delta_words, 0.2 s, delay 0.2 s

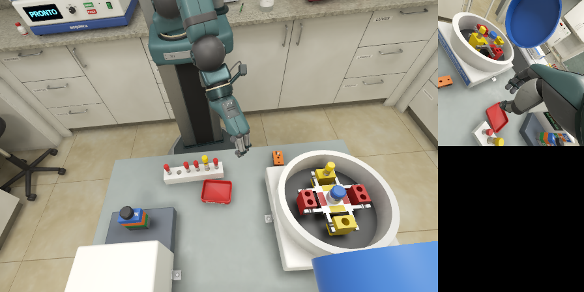R 9 473 354, -2 100 -2, 40 -2 -92, 29, tips 15 25 125, 24 69 125, 7 68 126. Base. Camera 669, -7 80 60, 100 8 0

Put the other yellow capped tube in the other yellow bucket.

R left 71 down 42 away 18 tipaway 1 cw 7 open 1t500501500i500500500m500500500 B500500500
